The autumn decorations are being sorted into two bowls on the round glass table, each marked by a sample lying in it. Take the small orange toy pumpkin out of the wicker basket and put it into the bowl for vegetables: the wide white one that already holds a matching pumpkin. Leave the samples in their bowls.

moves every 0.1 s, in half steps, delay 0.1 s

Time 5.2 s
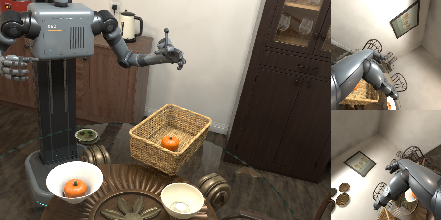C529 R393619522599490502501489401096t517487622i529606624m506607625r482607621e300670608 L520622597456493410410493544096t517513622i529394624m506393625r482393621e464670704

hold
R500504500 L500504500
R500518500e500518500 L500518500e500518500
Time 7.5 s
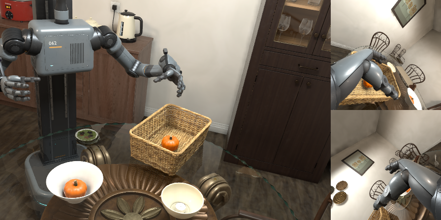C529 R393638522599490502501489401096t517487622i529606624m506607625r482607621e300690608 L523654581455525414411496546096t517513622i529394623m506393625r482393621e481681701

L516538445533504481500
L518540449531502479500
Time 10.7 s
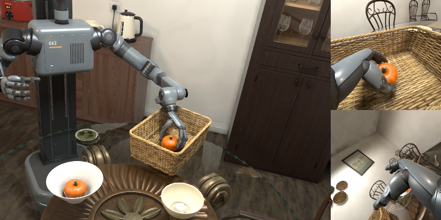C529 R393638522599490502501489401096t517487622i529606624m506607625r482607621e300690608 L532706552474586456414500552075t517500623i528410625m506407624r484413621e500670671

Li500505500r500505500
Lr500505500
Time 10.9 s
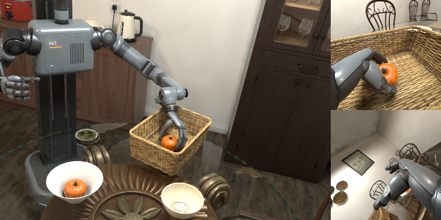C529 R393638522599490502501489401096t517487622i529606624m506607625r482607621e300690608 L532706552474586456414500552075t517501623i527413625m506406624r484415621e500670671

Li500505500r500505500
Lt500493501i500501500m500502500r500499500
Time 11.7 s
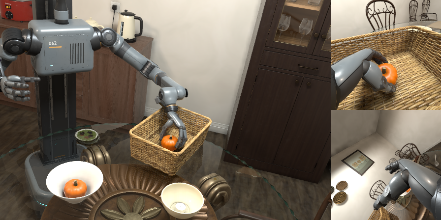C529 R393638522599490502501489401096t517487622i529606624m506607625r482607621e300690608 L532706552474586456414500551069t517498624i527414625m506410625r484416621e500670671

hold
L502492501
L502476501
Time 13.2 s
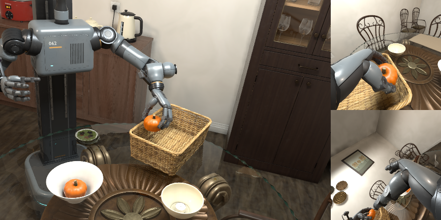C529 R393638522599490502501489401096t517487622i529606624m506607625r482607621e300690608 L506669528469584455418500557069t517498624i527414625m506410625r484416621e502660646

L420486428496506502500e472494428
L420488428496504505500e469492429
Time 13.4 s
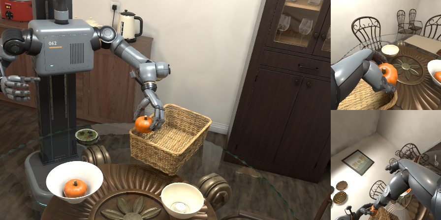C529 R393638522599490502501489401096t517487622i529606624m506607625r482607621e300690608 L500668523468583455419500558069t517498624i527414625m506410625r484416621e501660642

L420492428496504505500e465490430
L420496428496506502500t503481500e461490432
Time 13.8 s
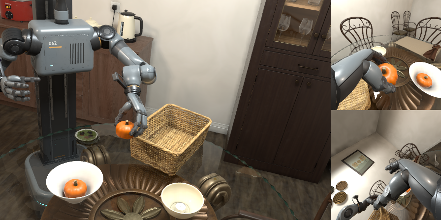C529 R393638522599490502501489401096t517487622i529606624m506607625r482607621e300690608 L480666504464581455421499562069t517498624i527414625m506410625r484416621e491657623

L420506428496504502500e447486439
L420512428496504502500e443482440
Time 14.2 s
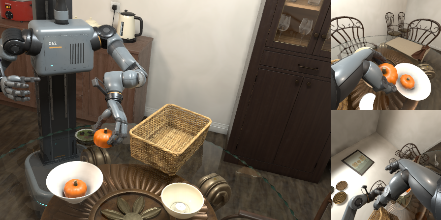C529 R393638522599490502501489401096t517487622i529606624m506607625r482607621e300690608 L463668488461580454424500564069t518498624i527414625m506410625r484416621e480653610

L430534437497504503500e443466453
L441544449e448470463
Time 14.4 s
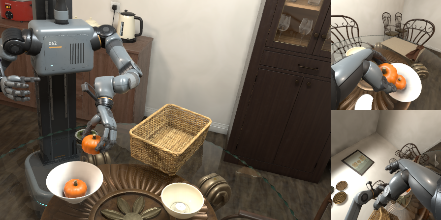C529 R393639522599490502501489401096t517487622i529606624m506607625r482607621e300690608 L455671481459579454425499566069t518498624i527414625m506410625r484416621e473649605

L459548465497502500500e461478474
L480544480e478486486
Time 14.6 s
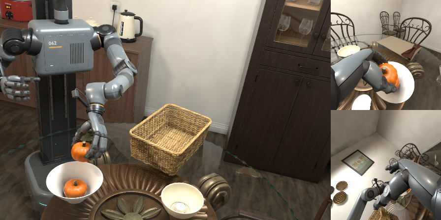C529 R393639522599490502501489401096t517487622i529606624m506607625r482607621e300690608 L449676476458579454426500567069t517498624i527414625m506410625r484416621e469646601

L497532492e491490492
L501516498e497498497
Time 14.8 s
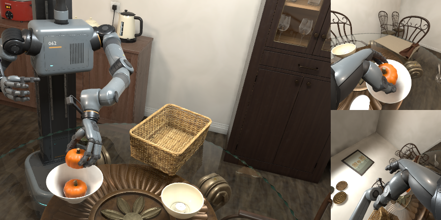C529 R393638522599490502501489401096t517487622i529606624m506607625r482607621e300690608 L447681474458578454426500567069t517498624i527414625m506410625r484416621e467645600

hold
hold
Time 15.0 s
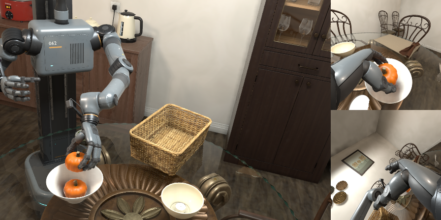C529 R393638522599490502501489401096t517487622i529606624m506607625r482607621e300690608 L447682474458578453426500567069t517498624i527414625m506410625r484416621e467645600

hold
L502520504
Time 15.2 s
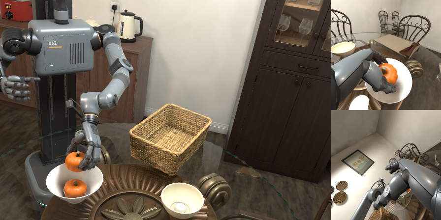C529 R393638522599490502501489401096t517487622i529606624m506607625r482607621e300690608 L447682474458578453426500567069t517498624i527414625m506410625r484416621e467645600

L502542507e506508505
L502548507
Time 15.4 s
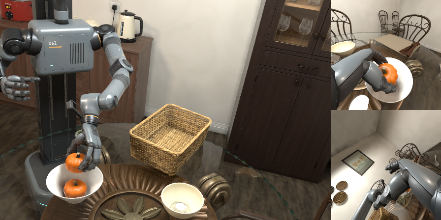C529 R393638522599490502501489401096t517487622i529606624m506607625r482607621e300690608 L447686475458578453426500567069t517498624i527414625m506410625r484416621e468647601

L502536504
L499526502
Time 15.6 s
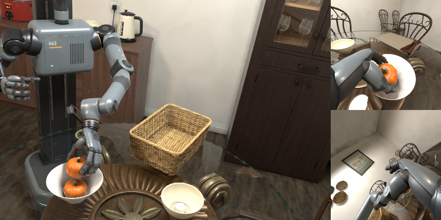C529 R393639522599490502501489401096t517487622i529606624m506607625r482607621e300690608 L448691475458578453426500567069t517498624i527414625m506410625r484416621e468648601

L499516502
hold
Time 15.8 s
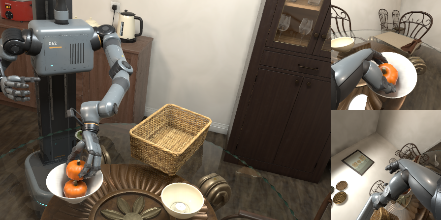C529 R393638522599490502501489401096t517487622i529606624m506607625r482607621e300690608 L448692475458578453426500567069t517498624i527414625m506410625r484416621e467648601

hold
hold
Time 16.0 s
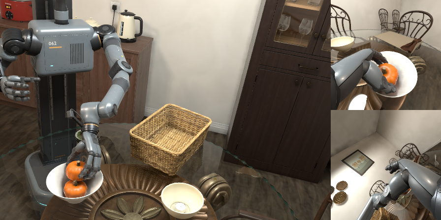C529 R393638522599490502501489401096t517487622i529606624m506607625r482607621e300690608 L448693475458578453426500567069t517498624i527414625m506410625r484416621e467648601

hold
Lt500486500i499509500m500503500r500503500
Lt500495500i500503500m500501500r500501500
L500500500t500501500i500499500m500499500r500499500
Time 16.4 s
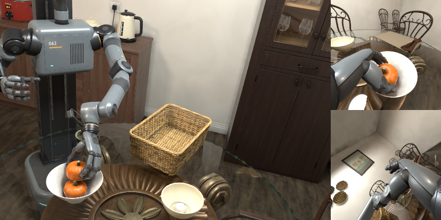C529 R393638522599490502501489401096t517487622i529606624m506607625r482607621e300690608 L448693475458578453426500567070t517498624i527414625m506410625r484416621e467648601

Li500499500m500498500
Lt500501500i500498500m500498500r500498500
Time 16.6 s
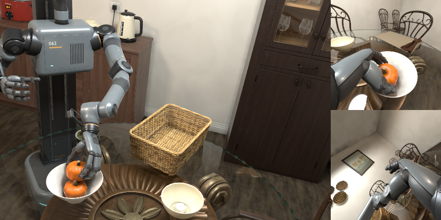C529 R393638522599490502501489401096t517487622i529606624m506607625r482607621e300690608 L448693475458578453426500567071t517500623i527414625m506410625r484416621e467648601

Lt500501500i500497500m500497500r500497500
Lt500505500i501493500m500495500r499493500
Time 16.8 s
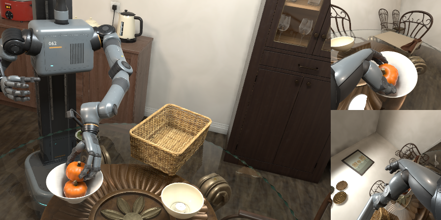C529 R393638522599490502501489401096t517487622i529606624m506607625r482607621e300690608 L448693475458578453426500567074t517500624i527412625m506408625r484414621e467648601

Lt500507500i501488500m500493500r499487500
Lt500505500m500494500r499488500
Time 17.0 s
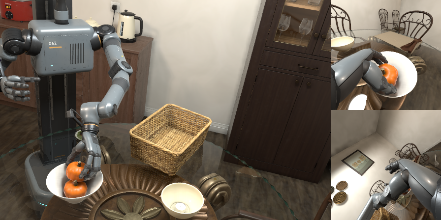C529 R393638522599490502501489401096t517487622i529606624m506607625r482607621e300690608 L447693475458578453426500567081t517503624i528408625m506405625r484410621e467648601

hold
L499496502
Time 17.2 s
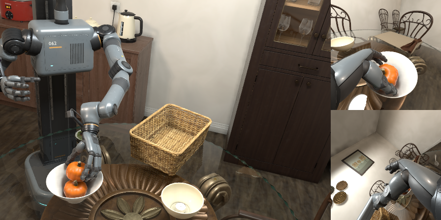C529 R393638522599490502501489401096t517487622i529606624m506607625r482607621e300690608 L448693475458578453426500567087t517504624i528400625m506401625r483401622e467648601

L503482505t499503499
L509464511t499504499
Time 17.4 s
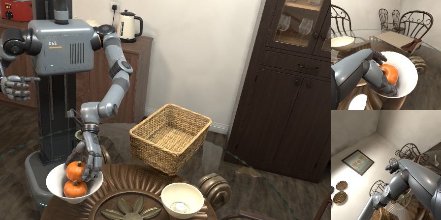C529 R393638522599490502501489401096t517487622i529606624m506607625r482607621e300690608 L448692475458578453426500567088t517505624i528400625m506400625r483400621e468648602

L517444517t500502500
L523426525t500499500
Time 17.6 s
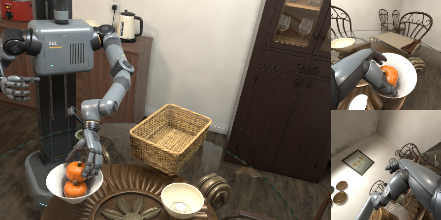C529 R393638522599490502501489401096t517487622i529606624m506607625r482607621e300690608 L449688476458578453426500567091t517508623i528400625m506400625r483400621e472647603

L532414536t500498500
L538412541
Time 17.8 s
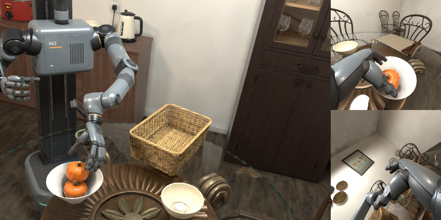C529 R393638522599490502501489401096t517487622i529606624m506607625r482607621e300690608 L451679479458578453426500567091t517508623i528400625m506400625r483400621e478644606

L537426540
L528444532
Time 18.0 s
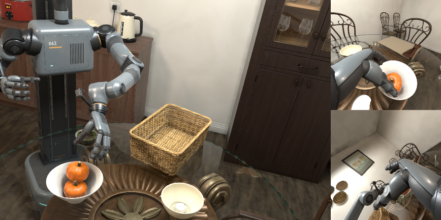C529 R393638522599490502501489401096t517487622i529606624m506607625r482607621e300690608 L456670484458578453426500567090t517507623i528400625m506400625r483400621e484642609

L516470519
hold
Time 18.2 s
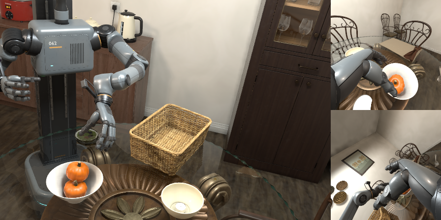C529 R393638522599490502501489401096t517487622i529606624m506607625r482607621e300690608 L458665487458578453426500567090t517506623i528400625m506400625r483400621e486641611

hold
hold
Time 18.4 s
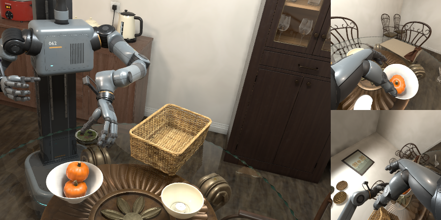C529 R393638522599490502501489401096t517487622i529606624m506607625r482607621e300690608 L459665487458578453426500567090t517506623i528400625m506400625r483400621e486641611

hold
hold
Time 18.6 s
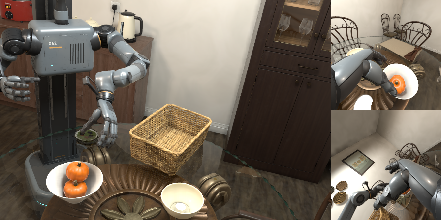C529 R393638522599490502501489401096t517487622i529606624m506607625r482607621e300690608 L458665487458578453426500567090t517506623i528400625m506400625r483400621e486641611

hold
hold
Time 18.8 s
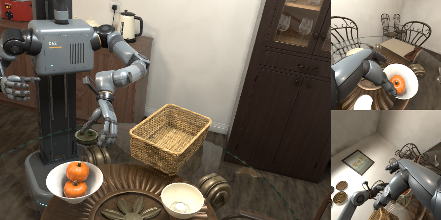C529 R393638522599490502501489401096t517487622i529606624m506607625r482607621e300690608 L458665487458578453426500567090t517506623i528400625m506400625r483400621e486641611

hold
hold
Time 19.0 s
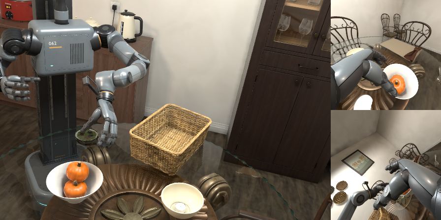C529 R393638522599490502501489401096t517487622i529606624m506607625r482607621e300690608 L458665487458578453426500567090t517506623i528400625m506400625r483400621e486641611

hold
hold
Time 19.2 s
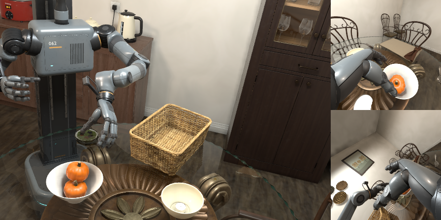C529 R393638522599490502501489401096t517487622i529606624m506607625r482607621e300690608 L458665487458578453426500567090t517506623i528400625m506400625r483400621e486641611

done
